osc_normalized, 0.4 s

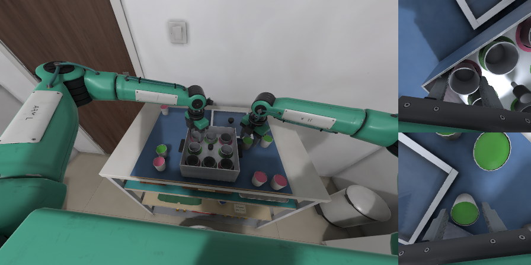R 567 -183 65, -1 0 -100, -71 -70 0, 62. L 556 66 84, 0 -1 -100, -71 -71 1, 52. Base. Camera 135 8 567, 67 8 -74, 11 -99 0

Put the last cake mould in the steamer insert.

[0.000, -0.004, 0.001, 0.000, 0.000, 0.000, 0.12, -0.003, -0.005, -0.001, 0.000, 0.000, 0.000, -0.22, 0.000, 0.000, 0.000]
